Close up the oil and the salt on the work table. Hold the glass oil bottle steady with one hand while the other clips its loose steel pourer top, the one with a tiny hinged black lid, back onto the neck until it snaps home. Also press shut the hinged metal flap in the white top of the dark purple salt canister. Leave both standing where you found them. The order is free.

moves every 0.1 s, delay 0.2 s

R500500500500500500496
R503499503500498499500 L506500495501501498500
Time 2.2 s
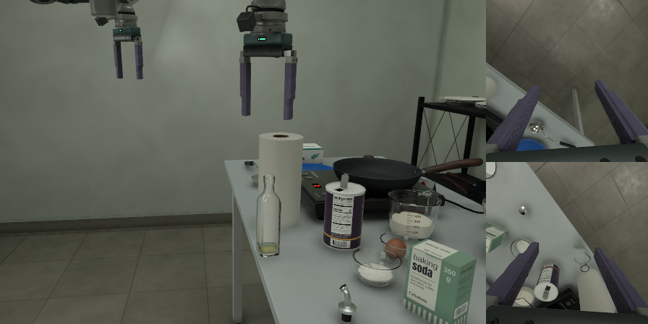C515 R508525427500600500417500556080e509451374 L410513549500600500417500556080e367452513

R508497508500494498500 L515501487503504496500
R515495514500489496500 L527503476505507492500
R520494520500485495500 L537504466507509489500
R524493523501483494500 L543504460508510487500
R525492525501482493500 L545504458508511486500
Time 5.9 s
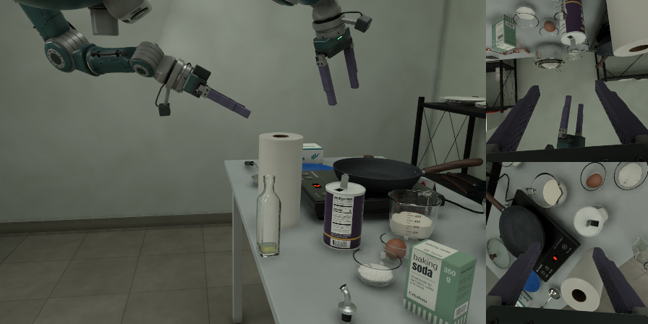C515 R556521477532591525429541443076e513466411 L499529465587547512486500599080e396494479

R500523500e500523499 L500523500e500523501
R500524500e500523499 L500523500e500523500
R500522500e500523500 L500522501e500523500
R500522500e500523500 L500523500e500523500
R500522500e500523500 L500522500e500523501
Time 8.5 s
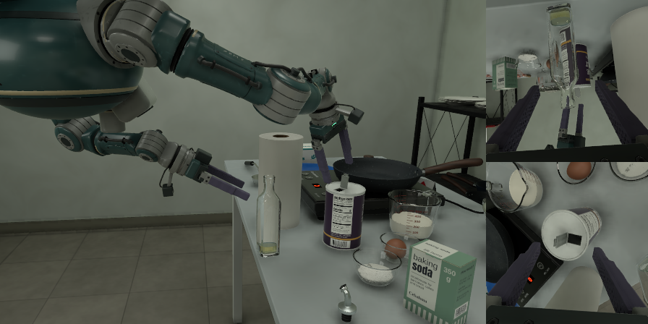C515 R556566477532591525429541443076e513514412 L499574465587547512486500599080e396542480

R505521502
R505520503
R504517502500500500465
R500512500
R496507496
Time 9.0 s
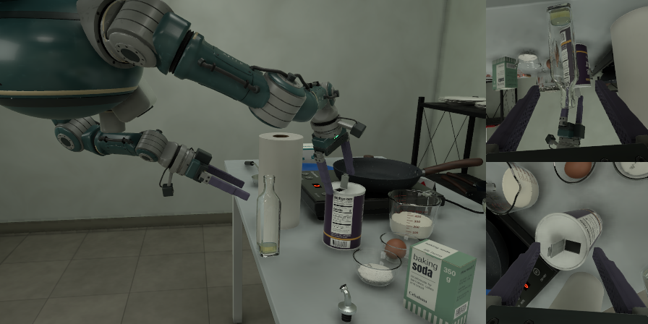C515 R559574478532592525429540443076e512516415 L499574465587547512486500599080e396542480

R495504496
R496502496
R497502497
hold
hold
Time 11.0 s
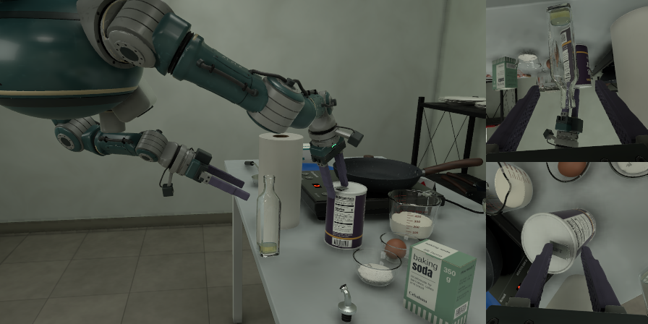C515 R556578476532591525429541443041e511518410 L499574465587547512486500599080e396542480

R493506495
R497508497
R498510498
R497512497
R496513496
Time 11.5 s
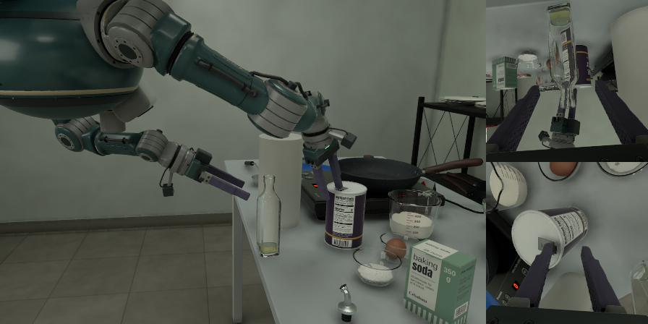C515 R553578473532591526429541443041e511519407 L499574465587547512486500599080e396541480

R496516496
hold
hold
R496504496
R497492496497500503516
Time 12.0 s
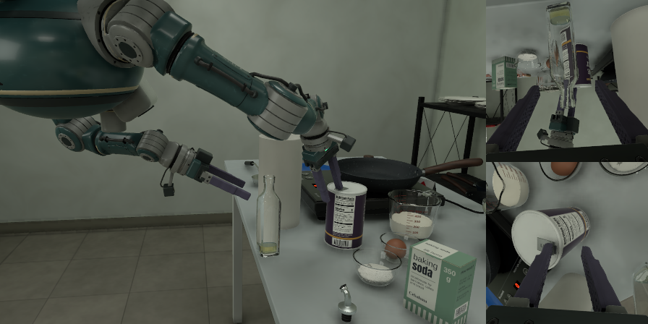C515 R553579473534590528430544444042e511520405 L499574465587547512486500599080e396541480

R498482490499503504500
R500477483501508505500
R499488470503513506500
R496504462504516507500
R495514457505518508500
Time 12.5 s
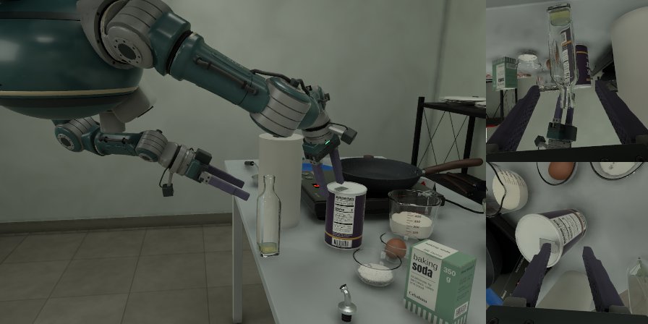C515 R552573470532591526426541447050e513517403 L499574465587547512486500599080e396542480

R495516457506518508500
R495515458506518508500
R495515457505518508500
R495515457505519508500
R495515457505519508500
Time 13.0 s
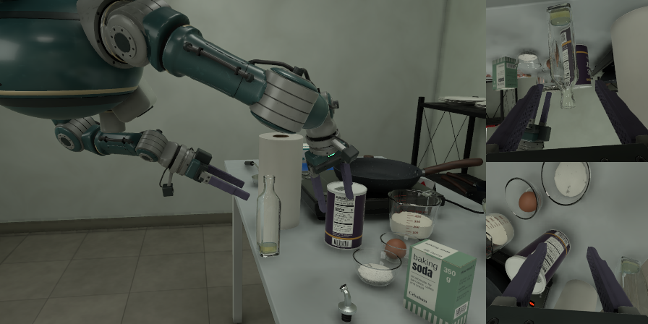C515 R550578450528593525410534474058e512513385 L499574465587547512486500599080e396542480

R495515457505518508500
R495515458505518508500
R495515457505518508500
R495515457505518508500
R495515458505518508500
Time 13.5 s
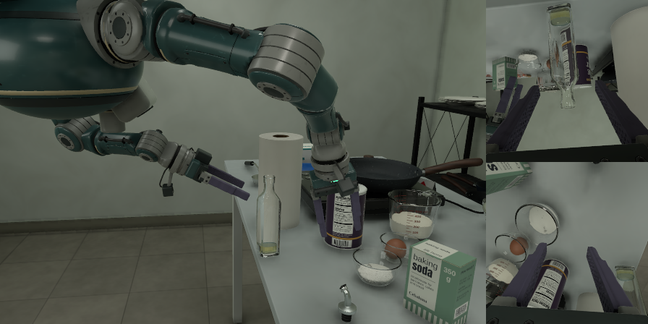C515 R548585429523594526403522506058e511499373 L499574465587547512486500599080e396542480

R495514459505518508500
R496512464505516506500
R497509470504513505500
R497509474503511505500
R498508477503510504500
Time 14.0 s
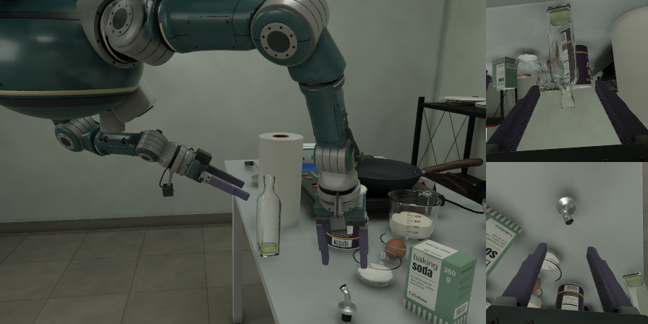C515 R545592409519594528407508536058e512489373 L499574465587547512486500599080e396542480

R498507480503509504500
R498505486502506503500
hold
hold
hold
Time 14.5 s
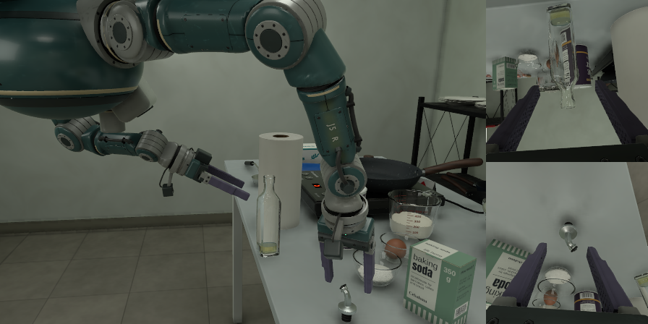C515 R544596399518594530414500551058e510490370 L499574465587547512486500599080e396542480

hold
R501509502
R502519504
R502528506
R503529507
R503527506
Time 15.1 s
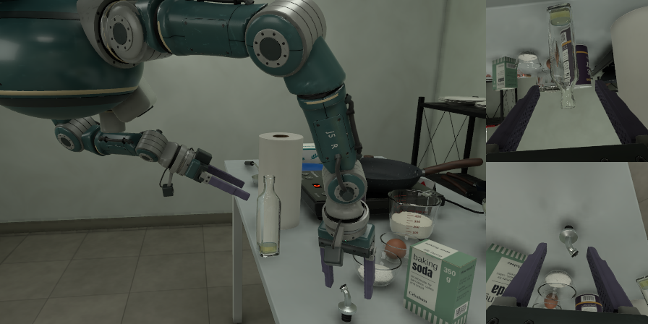C515 R545599399517594530414500551058e511494370 L499574465587547512486500599080e396542480

R502523505
R501515502
hold
hold
hold
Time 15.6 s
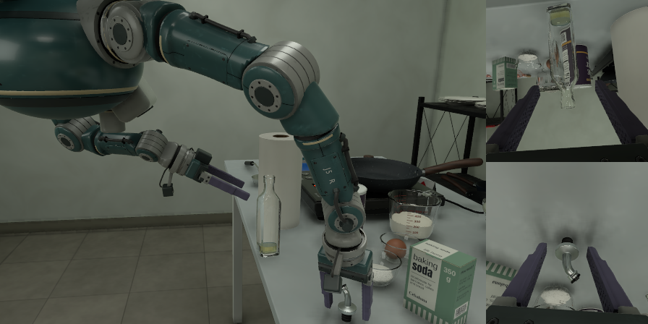C515 R546611402517594530414499551058e510507374 L499574465587547512486500599080e396542480

hold
R500500500500500500460
R500500500500500500460
R500500500500500500460
hold
R500500500500500500460
R500500500500500500460
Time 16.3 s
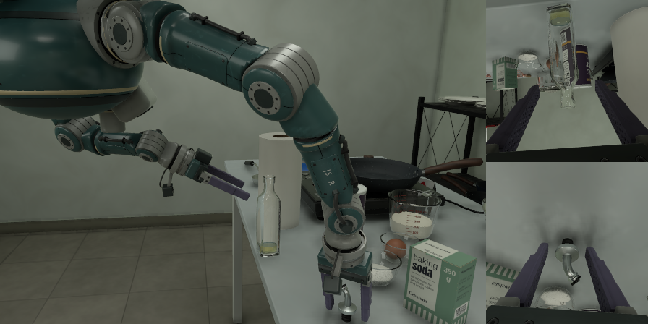C515 R546611402517594529414500551049e510507374 L499574465587547512486500599080e396542480

R500500500500500500465
hold
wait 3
Re497501497
hold
Re495504494
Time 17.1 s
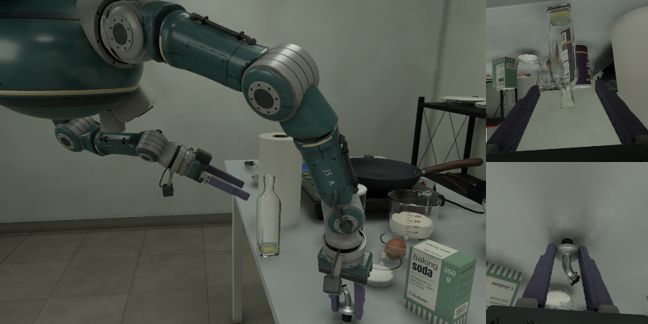C515 R546611402517594529414500551032e510507374 L499574465587547512486500599080e396542480

hold
R500500500e493504493
Re493506493
Re491507492
Re491507493
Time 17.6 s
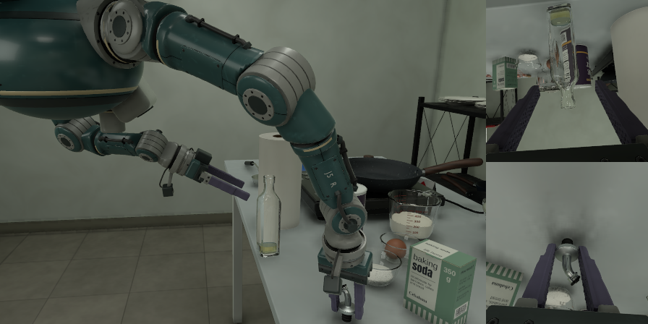C515 R546611402517594530414500551032e507509371 L499574465587547512486500599080e396542480

Re491508493
Re490510493
Re488511493
Re487513494
Re485515495
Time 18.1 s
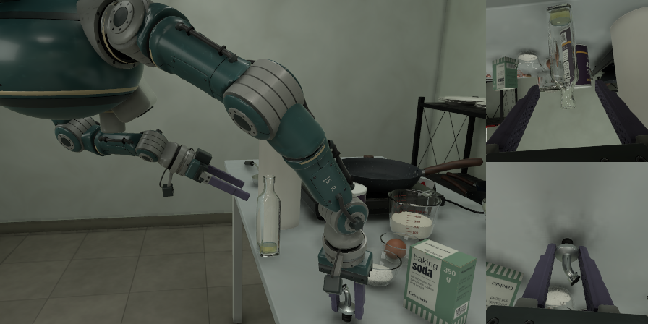C515 R546611402517594529414500551032e502513367 L499574465587547512486500599080e396542480

Re483518496
Re482519497
Re482520500
Re482521503
Re482522506
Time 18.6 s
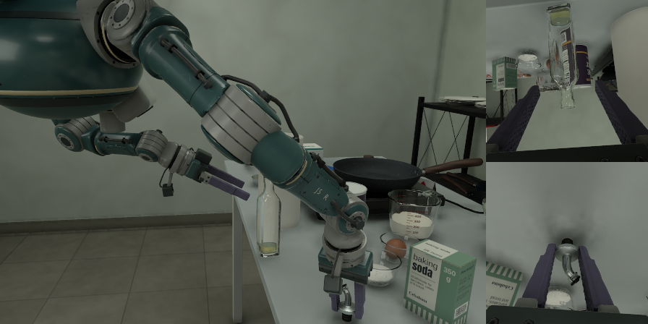C515 R546611402517594530414499551032e496520366 L499574465587547512486500599080e396542480

Re482522509
R500499500e484520510
R500490500e488511503 L505503499500498501500
R500479500 L510507497499496503500
R501463499 L517511497
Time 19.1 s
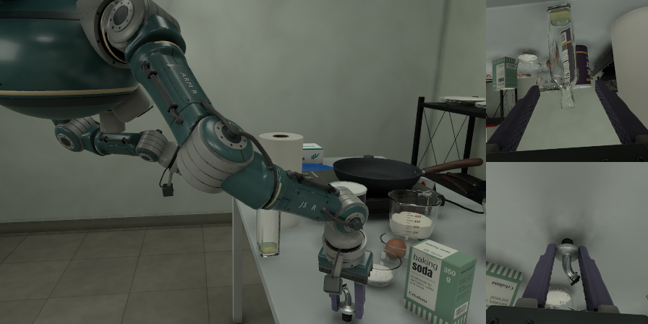C515 R546611402517594530414500551032e488530369 L499574465587547512486500599080e396542480

R501451500 L520514500
R499445503 L522516503
R496444507500499500500 L522516504
R491447517 L520515503
R486453528 L517512503
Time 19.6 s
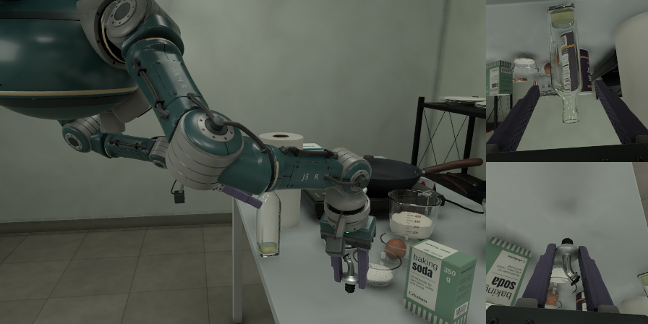C515 R546590402518594529414500551032e486524360 L508580465586550515483500599080e406540473

R481462538501499501500 L510508502
R478469544 L504503501500500501460
R476475548 L500501500500500501460
R475479550 L500500500500500500460
R475481551501499501500
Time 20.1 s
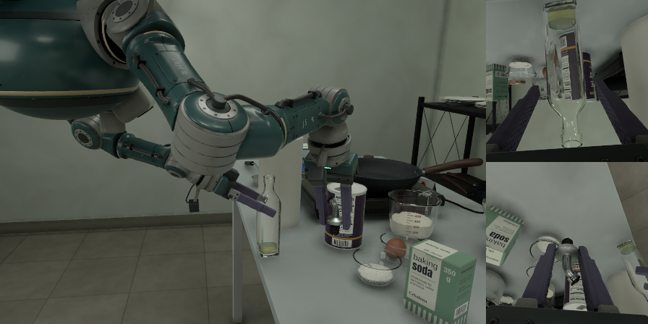C515 R539571415518594529414501550032e488521360 L513585466585550515483500599080e411537469

R474481551
R476482548501499501500 L500500500500500500460
R476483546 L500500500500500500460
R478486542501499501500e528485532 L500500500500500500460
R480490539e519499535 L500500500500500500490
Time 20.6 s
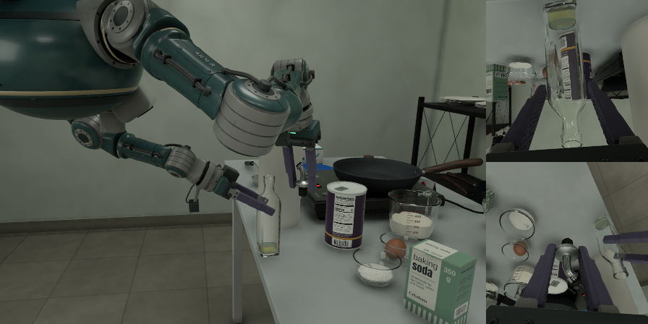C515 R527562439518594529413501550032e502516369 L513585466585550515483500598055e411537469

R482494537e510513539 L500500500500500500490
R481498537 L500500500500500500490
R483501534500499500500
R485503529
R490503520
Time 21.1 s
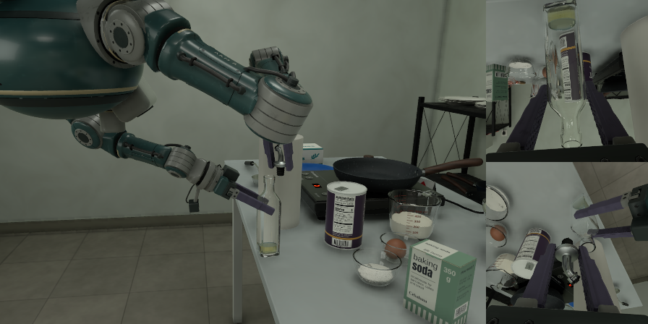C515 R518557457517594530413500549032e510518387 L513585466585550515483500598052e411537469

R494502511
hold
hold
hold
hold
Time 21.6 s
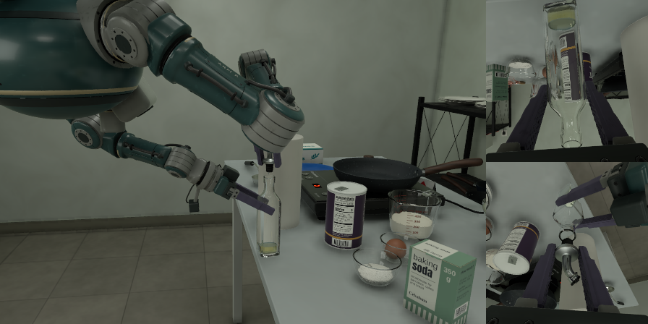C515 R513558466517594530413500549032e509523397 L513585466585550515483500598052e411537469

hold
R500505499
R501511498
R501515498
R500516499
R499515500
R499513500
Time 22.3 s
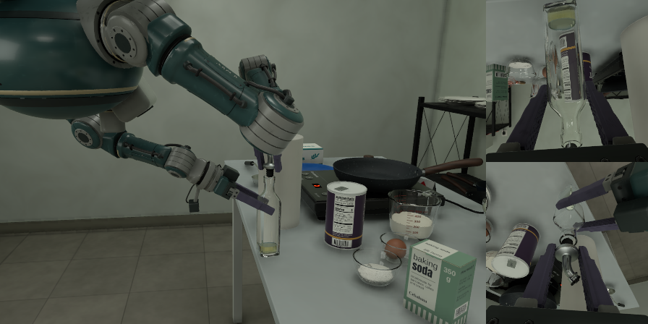C515 R513562466517594530413500549032e508523395 L513585466585550515483500598052e411537469

R500511500
R500510500
R499510499
R499512498 L499500500
R498513498
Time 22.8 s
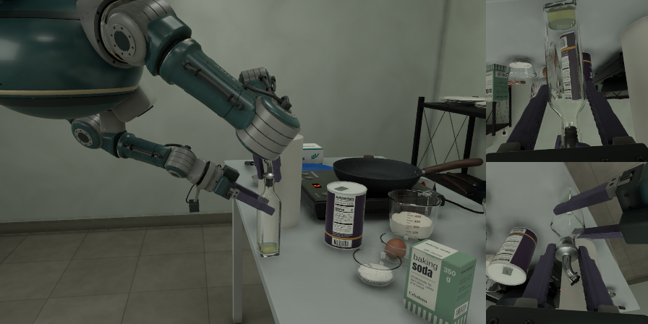C515 R513567466517594530413500549032e507525394 L514585465585550515483501598052e411537469

hold
L499500500501500500500
hold
hold
R499509498
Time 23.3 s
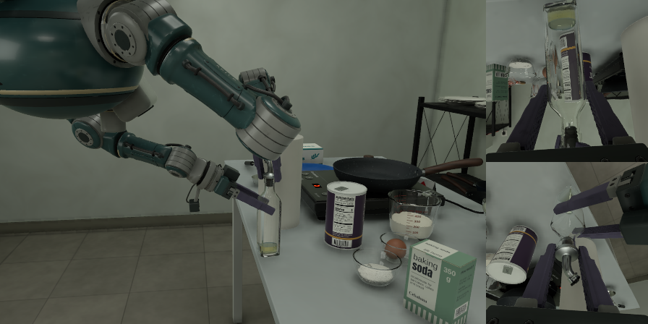C515 R513567466517593531413500549032e507525393 L514585466585550515483501598052e411537469

R499504498
R499501498
R500499498
R500498499
hold
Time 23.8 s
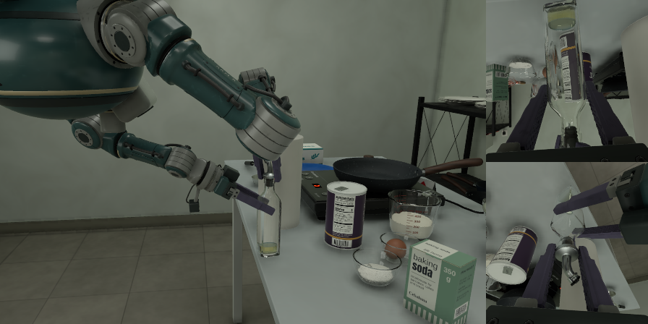C515 R513567466517594531413500549032e507525394 L514585465585550515483500599052e411537469

hold
hold
R500499499499500500524 L499501501500500500528
hold
hold
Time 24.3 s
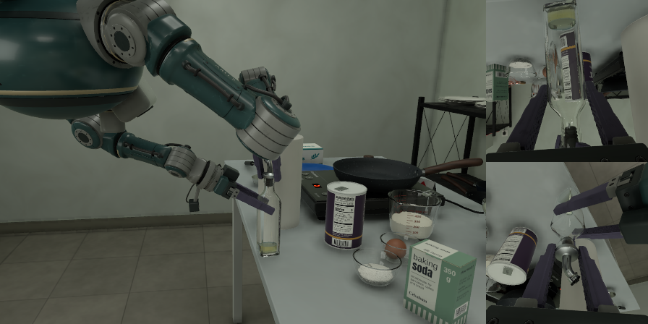C515 R513567466517594530413500549032e507525394 L513584465585550515483500599052e411537469

hold
hold
hold
hold
hold
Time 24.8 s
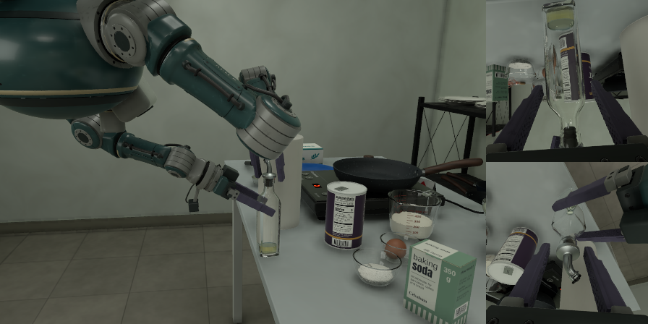C515 R513566465517594530413500549056e507525394 L513585466585550515483500599078e411537469

hold
hold
R497493495500500500519 L492498498
R493484488 L483497496
R489473480 L470495495
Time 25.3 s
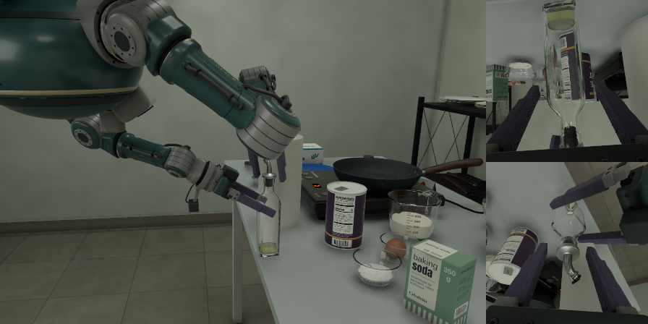C515 R513566465517594529413500549056e507525394 L513585466585550515483500599080e411537469

R487467476 L462493494e465514516
R488470478e510479485 L457491493
R491479484e510478488 L458492493
R496489491500500500500 L467493494
R498496496 L477496496
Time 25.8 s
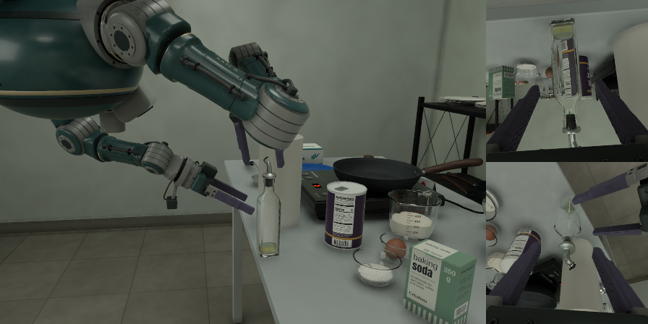C515 R508554457517594530413500549075e510519389 L499582463585550515483500599080e397543475

L489497498
R500500500
L500500500
hold
hold
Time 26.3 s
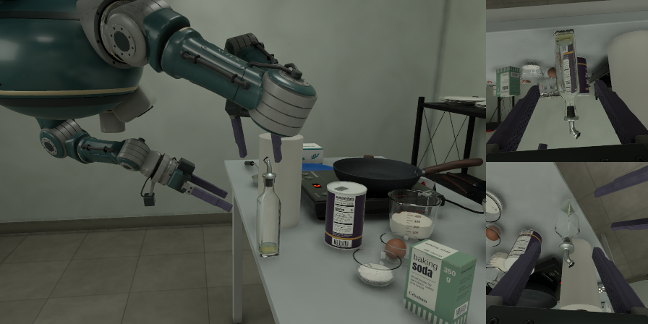C515 R507552454517594530413500549075e512514386 L489579461585550515483500599080e388545477

hold
hold
hold
hold
hold
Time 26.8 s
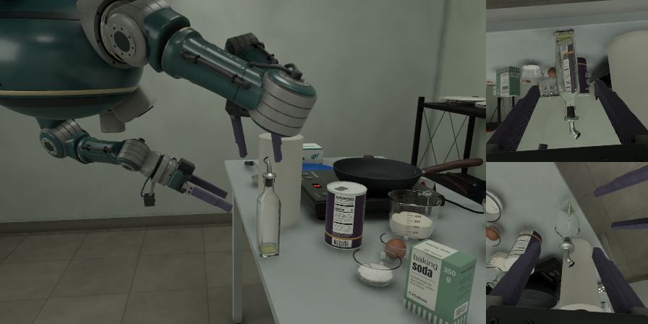C515 R507552455517594530413500549075e512515387 L489580461585550515483500599080e388545477

hold
hold
hold
hold
hold
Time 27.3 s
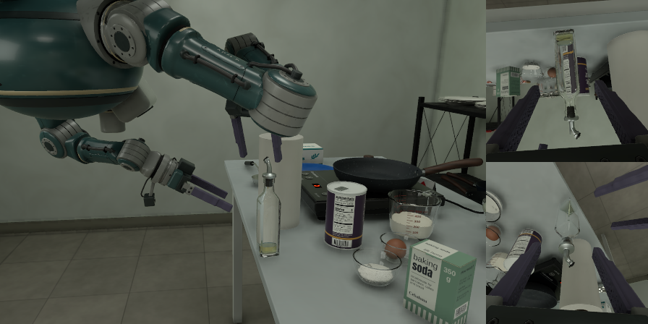C515 R507552455517594530413500549075e512515387 L489580461585550515483500599080e388545477

done
